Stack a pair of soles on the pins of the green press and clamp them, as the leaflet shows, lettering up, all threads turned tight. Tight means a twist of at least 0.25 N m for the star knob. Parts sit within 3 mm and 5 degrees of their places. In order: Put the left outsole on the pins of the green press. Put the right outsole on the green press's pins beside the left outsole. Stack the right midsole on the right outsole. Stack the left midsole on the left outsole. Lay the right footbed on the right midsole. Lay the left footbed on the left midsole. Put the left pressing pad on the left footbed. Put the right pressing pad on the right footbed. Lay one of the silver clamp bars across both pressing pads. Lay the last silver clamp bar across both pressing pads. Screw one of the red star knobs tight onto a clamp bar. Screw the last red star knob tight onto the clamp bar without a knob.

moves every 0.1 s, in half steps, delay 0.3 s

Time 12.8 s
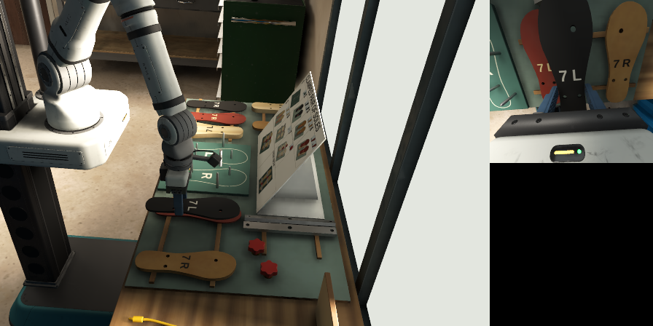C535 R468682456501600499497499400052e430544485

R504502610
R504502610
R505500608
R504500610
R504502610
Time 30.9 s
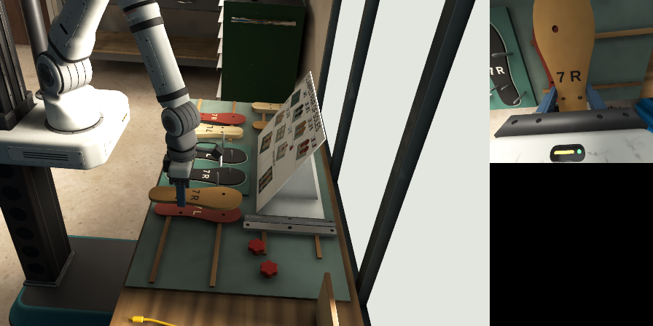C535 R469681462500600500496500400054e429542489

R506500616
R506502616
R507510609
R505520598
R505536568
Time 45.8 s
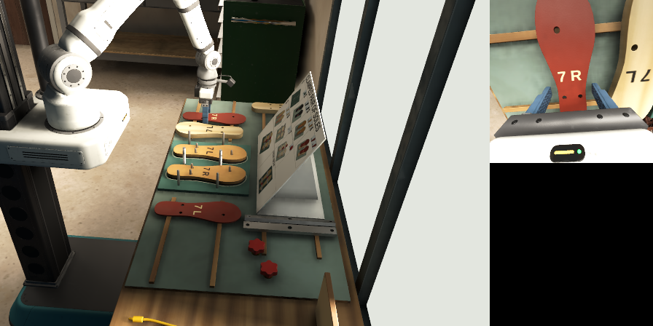C535 R474701604499600499497499400079e440560575

hold
hold
R500470500
R500440497
R500416480
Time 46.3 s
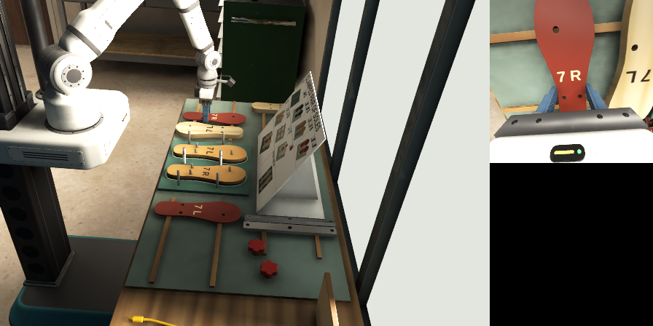C535 R474701604499600499497499400055e440561575

R498412459
R501428431
R499454407500500500500
R499478393
R500492391
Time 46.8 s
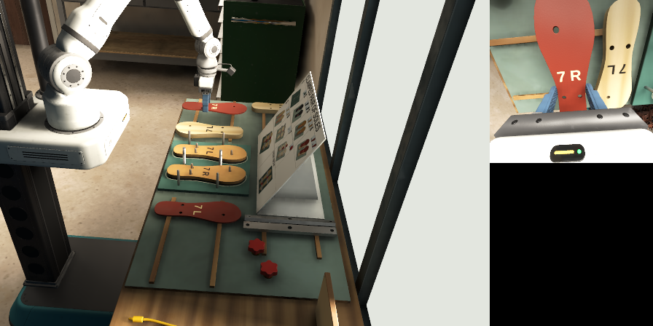C535 R474687600499600499497499400055e434550568

R500498391
R499500390
R500500388
R500500388500500500500
R500500391
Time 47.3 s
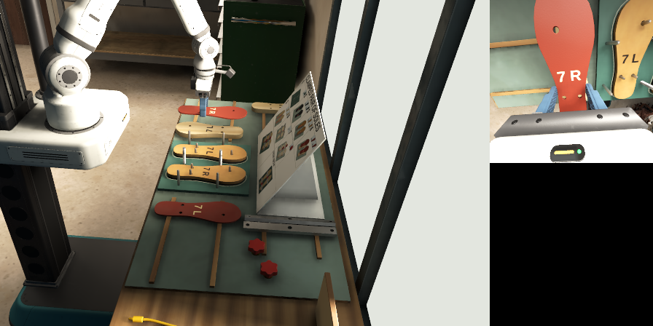C535 R474681574499600499497499400055e432541552

R500502391
R500500391500500497500
R502500390
R500500388
R500502391
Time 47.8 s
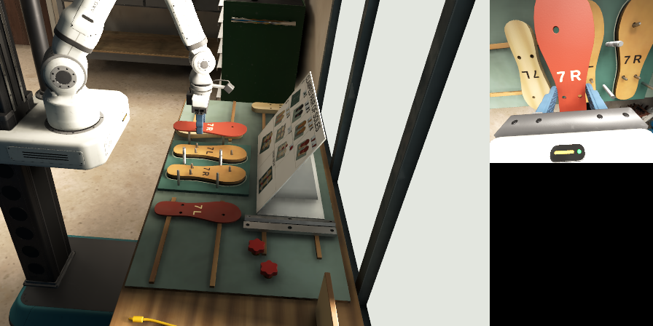C535 R473681546499600500497500400055e433538536

R501510397
R500522408
R502538440
R502546470
R502536491
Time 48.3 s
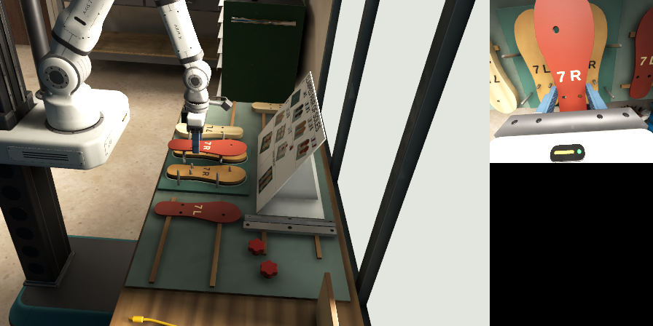C535 R473681518500600500497500400055e434538521

R501518498
hold
hold
hold
hold
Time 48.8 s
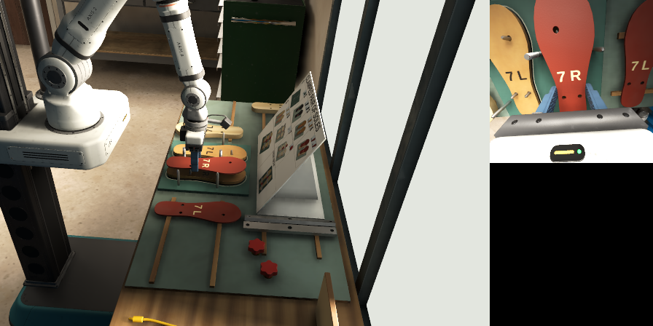C535 R473690510500600500497500400055e441543515

R500504500
R499510502501500498500
R499514502
R500516500
R500520500
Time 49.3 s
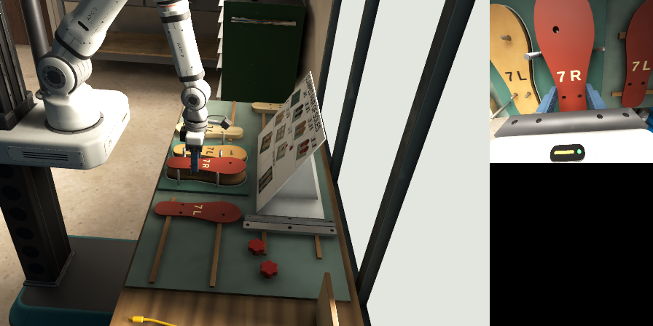C535 R473691510500600500497500400055e442543515

R500524500
R500516500
hold
R500500500
hold
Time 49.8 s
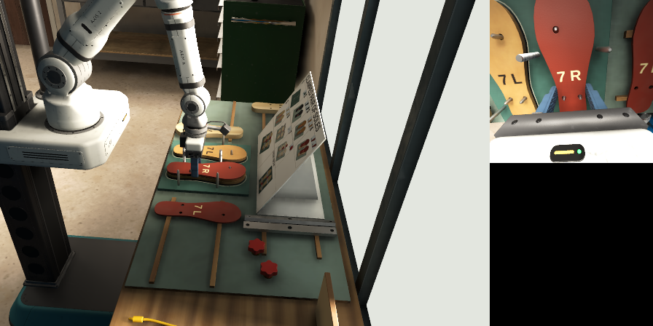C535 R473696510501600500497500400055e446547514

R500500500500498500516
hold
hold
hold
hold
hold
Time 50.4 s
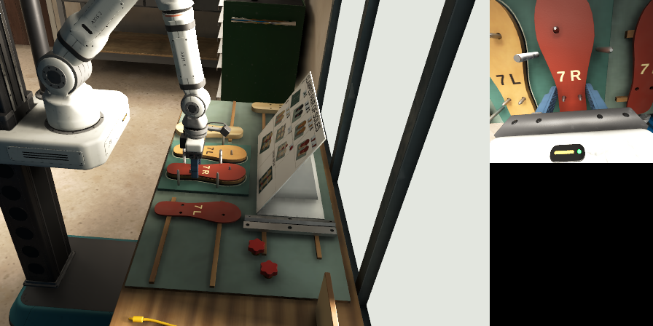C535 R473696510500600500497500400060e447547514

R500496500
R500470497
R500442490500500500509
R498432459
R496444425
R497472396499502502500
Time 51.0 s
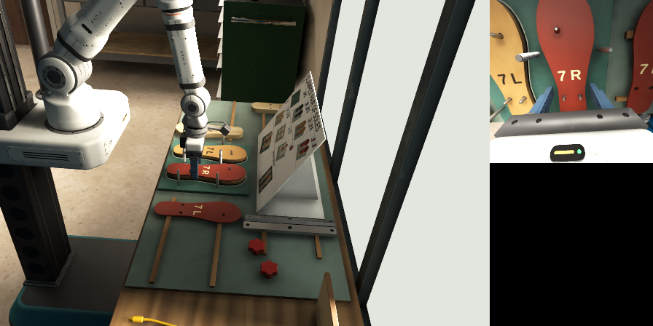C535 R473694510501600500498500400071e445546514

R497494386
R495510385499500502500
R496514388
R496514408
R497510433
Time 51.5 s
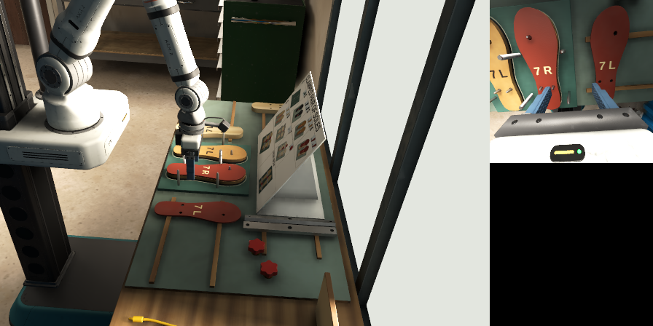C535 R472683491500600500497500400080e434540505

R499506464497500500500
R499502487
hold
hold
R498520499
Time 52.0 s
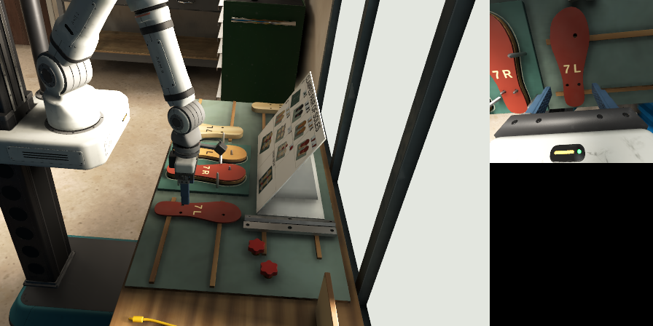C535 R470686470500600500497500400080e434544493

R498542499
R498558499
R498558499
R497550498
R498538499500500500467
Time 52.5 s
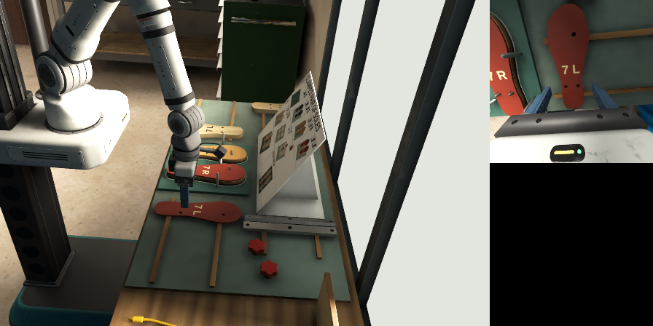C535 R470690470500600499497499400080e437546491

R500522500
R499510502
hold
hold
hold
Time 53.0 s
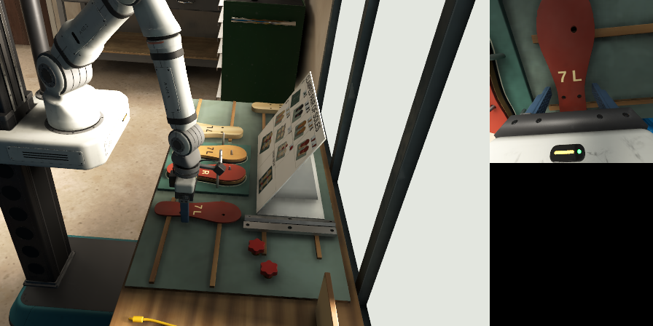C535 R470701470500600499497499400077e444554486

hold
hold
R500470500
R500442503
R500418517
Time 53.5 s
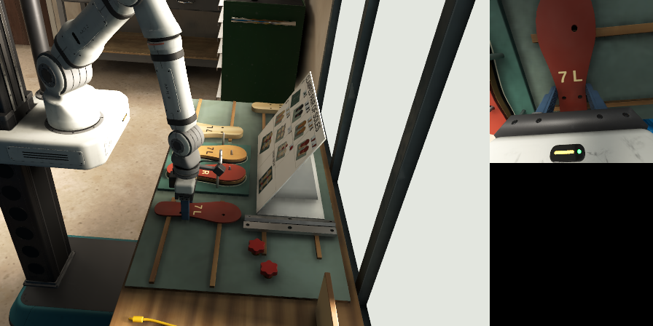C535 R470702470500600499497499400055e444554486

R499414539
R503428567
R503452591
R506478604
R505492608
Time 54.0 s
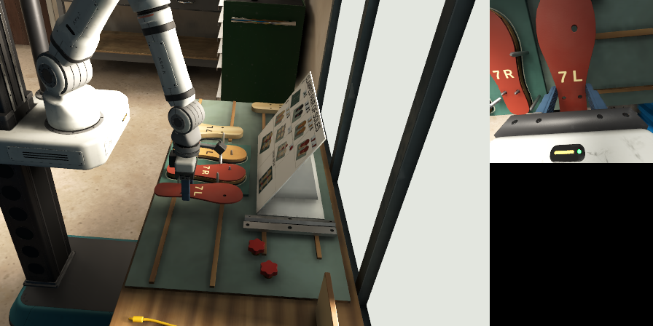C535 R470685475500600499497499400055e435544494

R504500610503500500500
R504500610
R504502610
R504502610
R504502610
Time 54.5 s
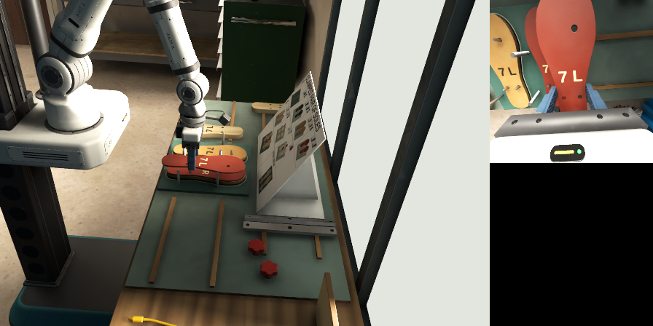C535 R472681501500600499497499400055e432538510

R505502608
R504512602
R504524590501500498500
R503540560
R503546530
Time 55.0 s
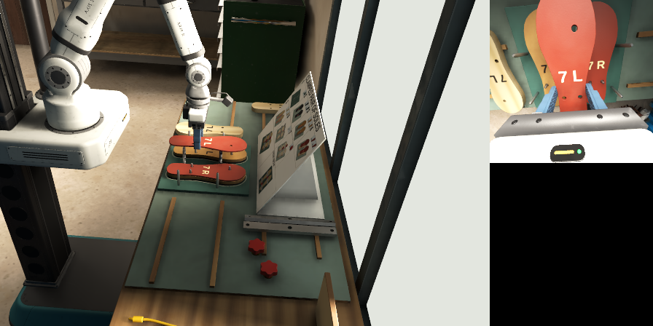C535 R473681529500600499497499400055e433537526

R501536508503500500500
R502518501
hold
hold
hold
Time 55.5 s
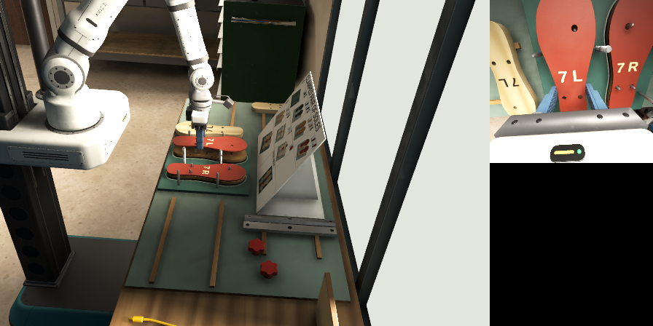C535 R474690540500600500497500400055e441543534

R498504499
R498512499
R500516500
R500516500
R500520500
R500524500
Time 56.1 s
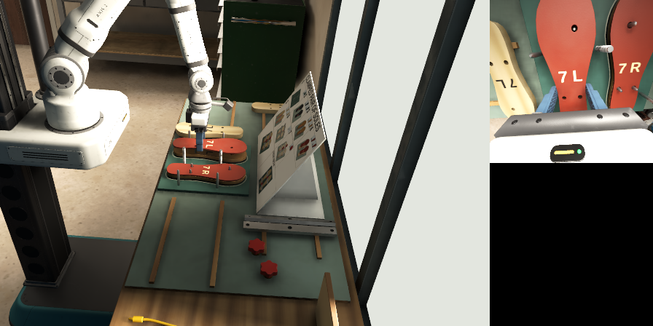C535 R474692540501600500497500400055e443544534

R500518500
hold
hold
hold
R500504500500500500516
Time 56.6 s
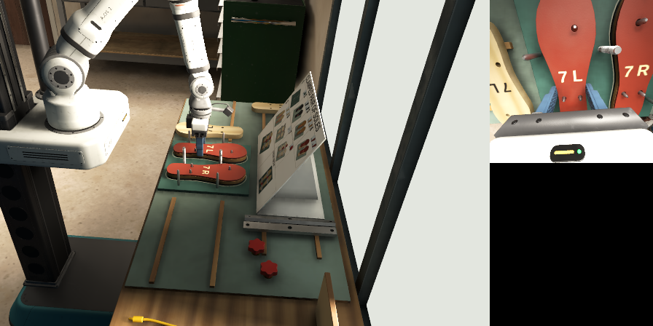C535 R474696540501600500497500400055e447548535

hold
hold
hold
hold
hold
R500484500500496500500
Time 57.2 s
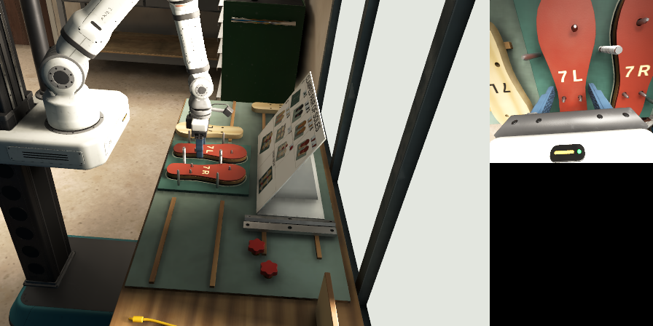C535 R474697540501600500498500400070e447548535

R499456502500488500500
R502438511500468500500
R508438526500442500500
R512456534500422500509
R511474533502410501500
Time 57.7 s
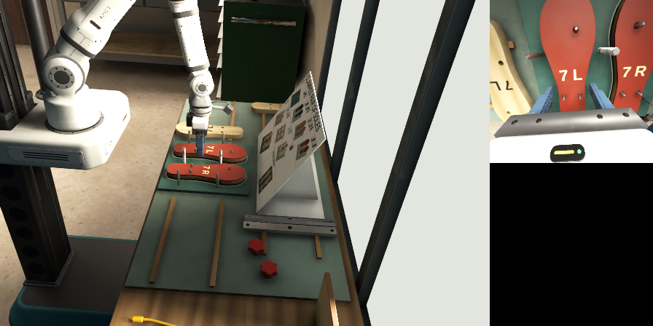C535 R474693540501600500501500400071e444546535

R509488529502404501500
R509494529502400501500
R509498532500400500500
R512498534500400500500
R513500537502398501500
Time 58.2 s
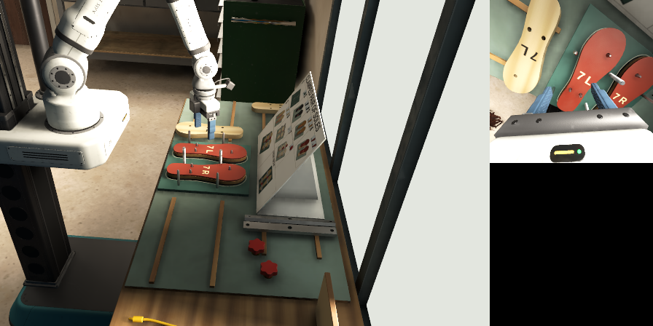C535 R477683547500600501563500422080e436540537

R513502539502398501500
R512504541502400501500
R514504542500400500500
R515504543501400498500
R514504545502398501500
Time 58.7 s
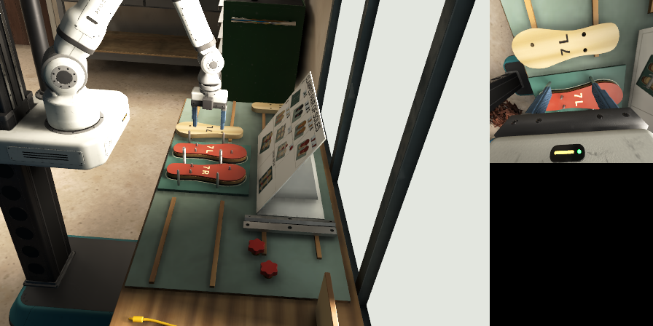C535 R480683556499600501600501500080e437542542

R514504545502398501500
R515506543502398501500
R515506543503404500500
R515504541503410500500
R510504530500432500500
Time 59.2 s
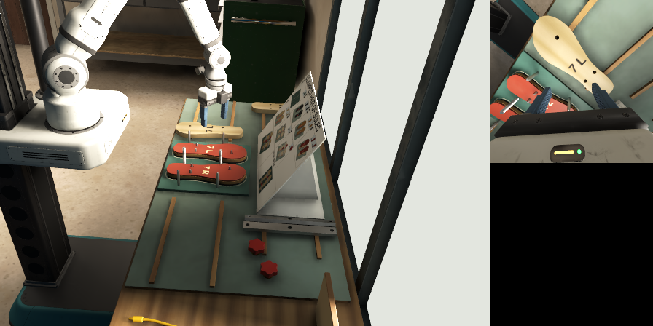C535 R483684567498600500563502578080e439545548

R504502515500464500500
hold
hold
hold
R501522498501500498500
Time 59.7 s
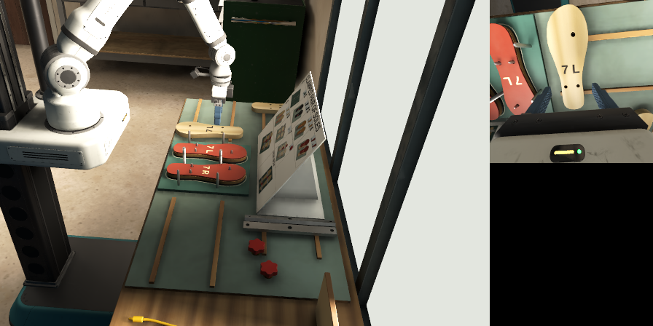C535 R486685575498600499502501600080e441548554

R501544498501500496500
R500556497
R500552500
R498546499
R500538500500500500466
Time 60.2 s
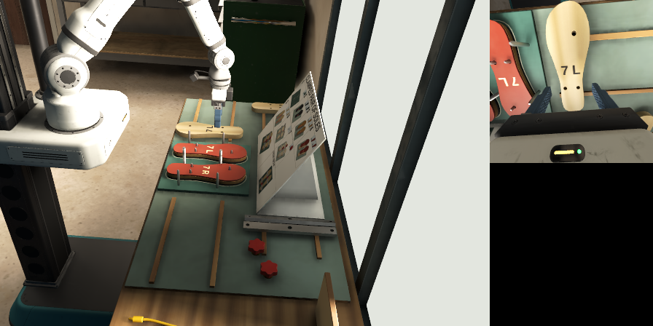C535 R487689575500600499501501600080e443550554

R500524500
R500510500
hold
hold
hold
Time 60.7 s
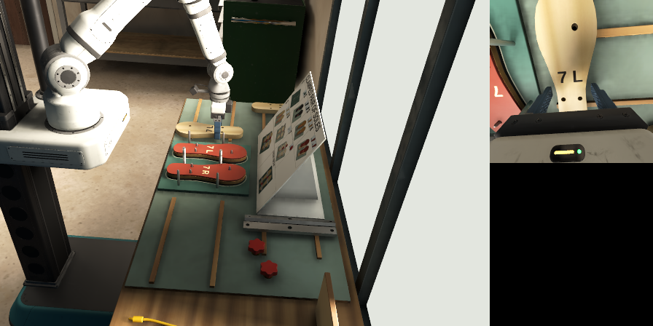C535 R486700575500600499501501600072e449557558

R500474500500504500500
R498448499500510500500
R496434495501532498500
R494438488500554500500
R493448480499566502500
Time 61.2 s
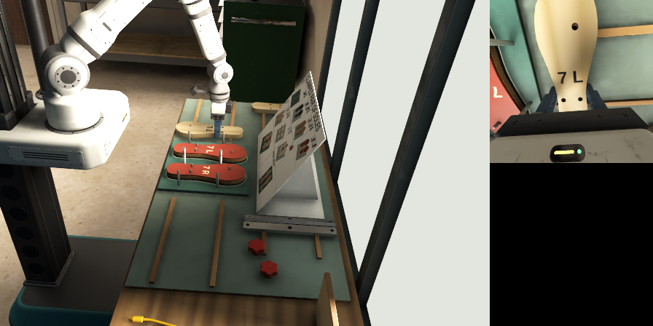C535 R486699575500600499502501600055e449557557

R492456474499566502500
R491470476500566500500
R493480480500566500500
R494488481500568500500
R493490480499568502500
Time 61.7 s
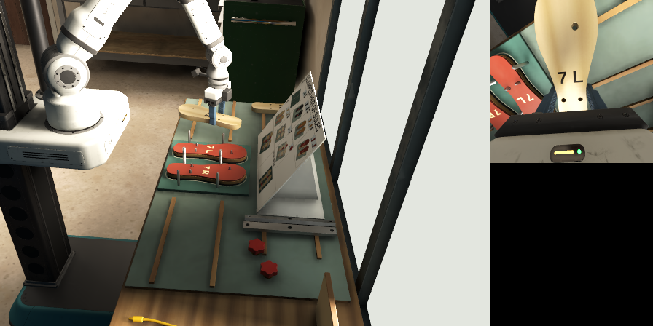C535 R485685571500600499545500589055e440547551

R491490478500570500500
R492490477500570500500
R492492474500570500500
R490496473500568500500
R490496473500568500500
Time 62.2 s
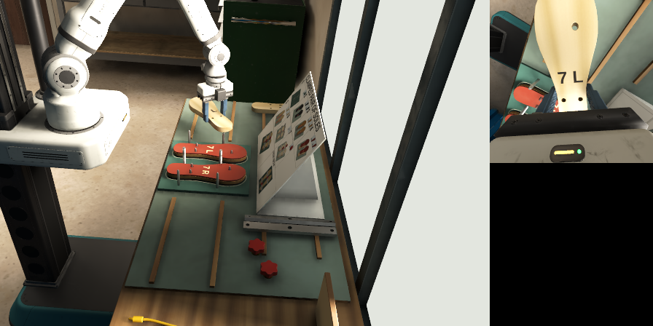C535 R483681566500600499588500548055e437543547

R490496470500570500500
R490498470500570500500
R488498469500570500500
R488498469500570500500
R489498467501570498500
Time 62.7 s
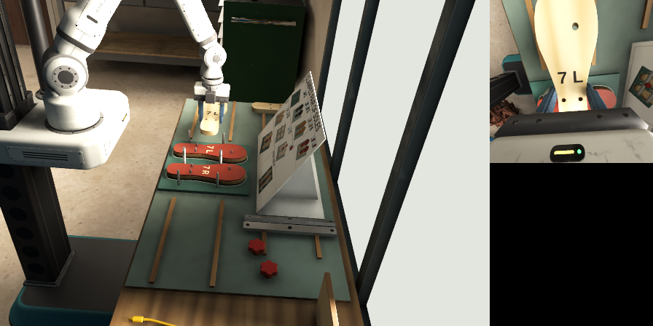C535 R481680559500600500599500488055e435541543

R489500467501568498500
R488500466500568500500
R489500467500570500500
R488500469500570500500
R490502473500570500500
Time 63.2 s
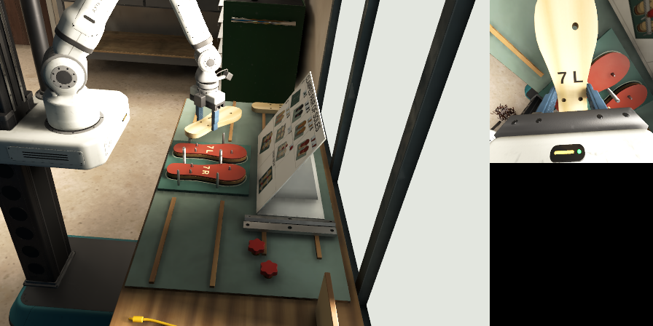C535 R478680551501600500574500433055e434539539

R490506473500568500500
R492512477498560499500
R494518478498550499500
R495530484500530500500
R495540489
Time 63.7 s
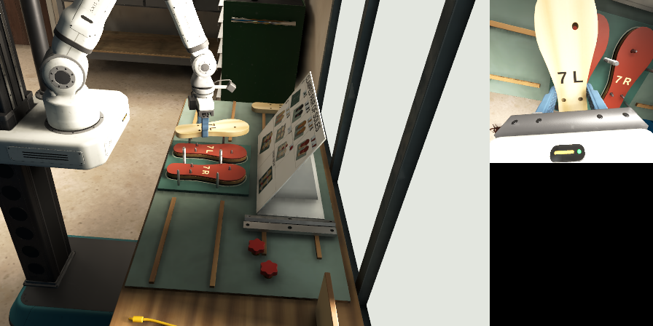C535 R475681543500600500521500402055e434539535

R498532493
R500516497
hold
R500500500
hold
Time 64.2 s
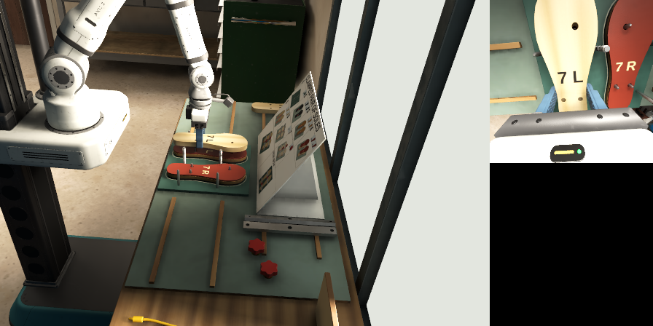C535 R474689540500600500498500400055e440543534

hold
R499504502500500497500
R499508502
R499512502
R502512501
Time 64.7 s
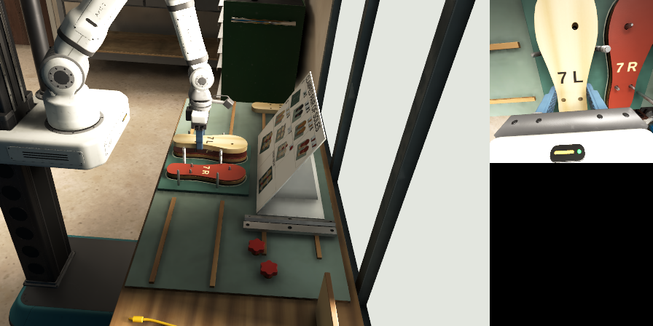C535 R474689539500600500498500400055e441543534

R503516500
R500516500
R498512499
hold
hold
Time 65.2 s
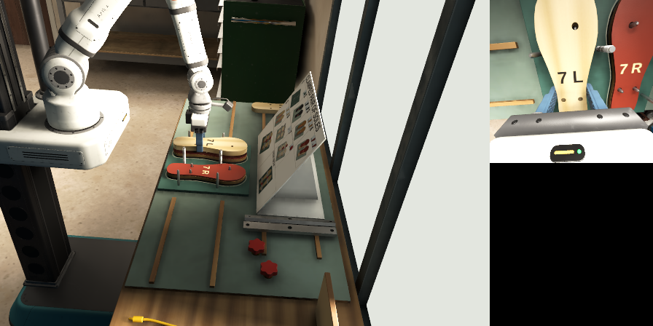C535 R474693540501600500498500400055e444545535

R500502500500500500515
hold
hold
hold
R500494500
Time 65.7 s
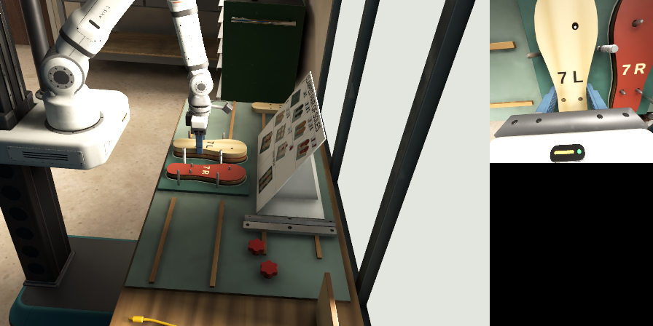C535 R474694540501600500498500400055e445546535

R502468501
R506442509500500500509
R524436535
R545448563
R565472585
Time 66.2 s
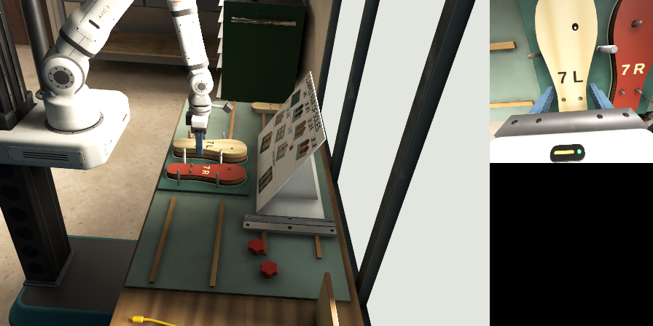C535 R474692540501600500498500400070e443545535

R567488591
R569500592
R569502592500500500500
R569504592
R567504594500500500500
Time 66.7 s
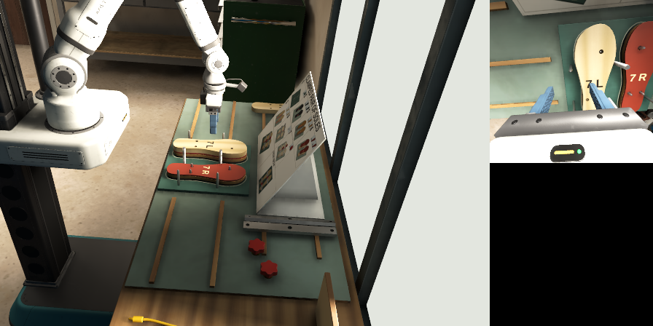C535 R486681555501600500498500400073e439543542

R567504594
R569504592
R569504592
R569504592
R569504592500500500500
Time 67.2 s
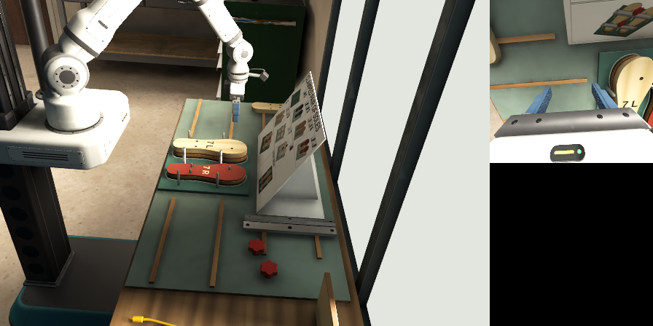C535 R504682579500600499498499400079e447553554

R569504592
R570504594
R570504594
R567504591
R562504585
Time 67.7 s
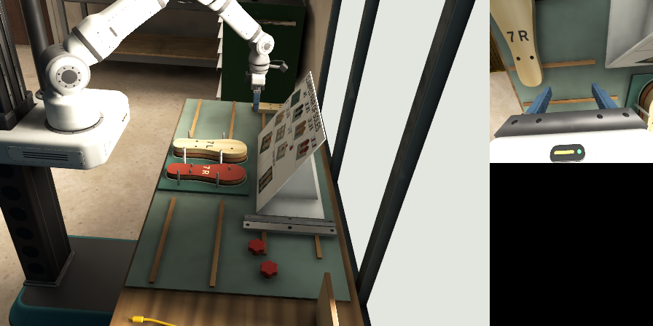C535 R521684602500600499498499400079e455570566

R547502564
R532500541
R516498519
hold
R502498501
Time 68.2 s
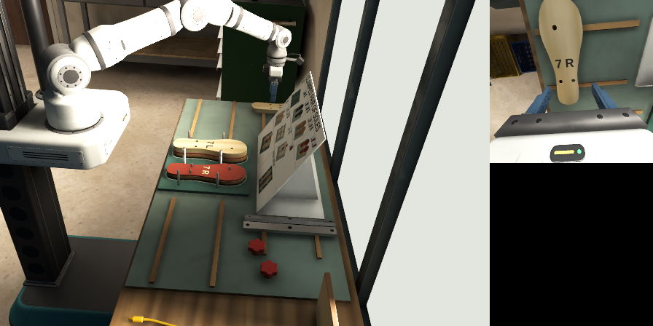C535 R537685623500600498497498400079e463597577

hold
hold
R502522497500502500500
R504544495
R505558494
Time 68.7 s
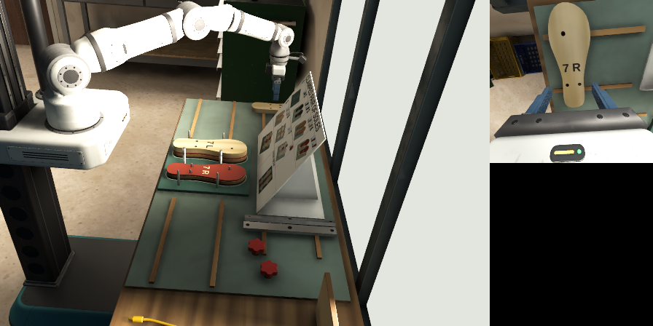C535 R539685626500600499497499400079e463602578

R504554495
R500546497
R500538500500500497467
R500524500
R500510500500500500500
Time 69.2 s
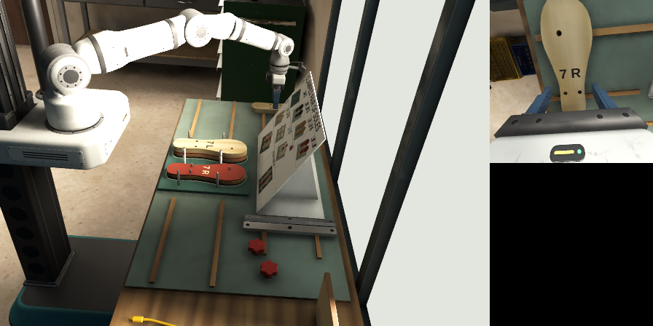C535 R540695625500600499497499400079e465608578

hold
R500500500
hold
hold
R498468499
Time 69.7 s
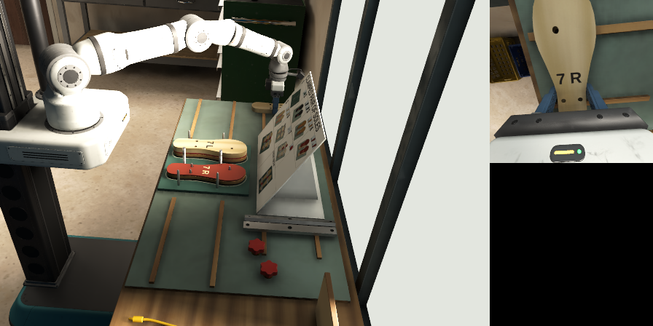C535 R540700624501600499496499400056e465612578

R495436496
R482406484
R461406469
R438424449
R419452435
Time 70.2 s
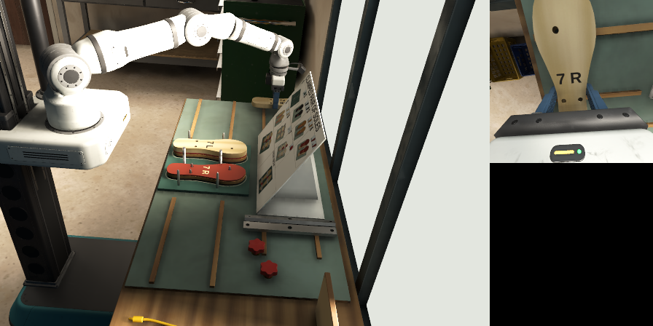C535 R540692624501600499497499400055e464607578

R408480425
R407492424
R405500423
R406500421
R410500417
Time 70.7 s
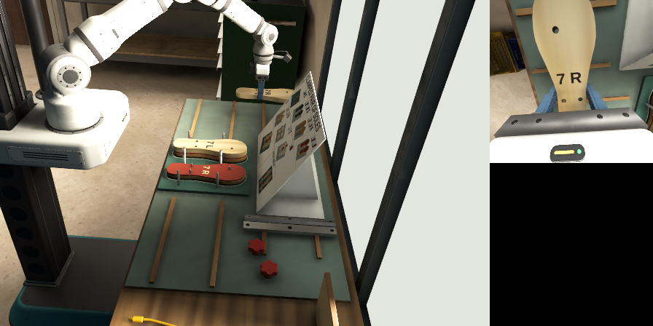C535 R521679610501600499497499400055e455573570

R415500416
R422500410
R425500406500500500500
R433500399
R440500396
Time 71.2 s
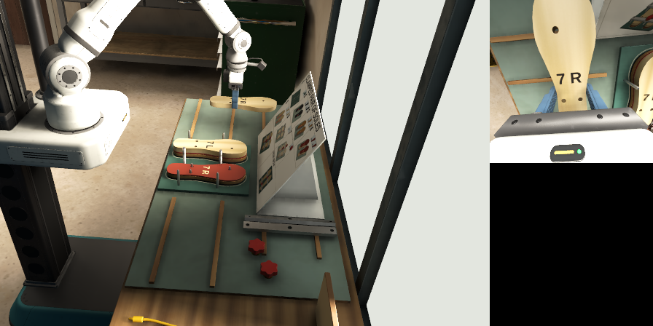C535 R499679590501600499497499400055e443553560

R451500395
R459500390
R467500386
R474498384
R479498383
